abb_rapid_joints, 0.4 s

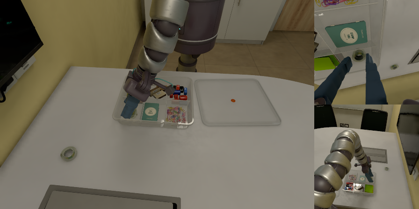R joints -22 25 -13 17 -33 11 117, 623 269 35, 37 -21 -91, 67 74 10, 54. Torso joints 263. Camera 807 677 550, -42 -53 -73, -77 64 -1
MoveAbsJ [-21.7,24.5,-12.5,17.3,-32.7,11.2,117.1], vmax, fine, tool0;
g_MoveTo 54.2;
Set_torso [262.5];

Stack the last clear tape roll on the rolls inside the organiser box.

MoveAbsJ [-22.9,23.7,-11.7,17.7,-31.1,11.3,114.9], vmax, fine, tool0;
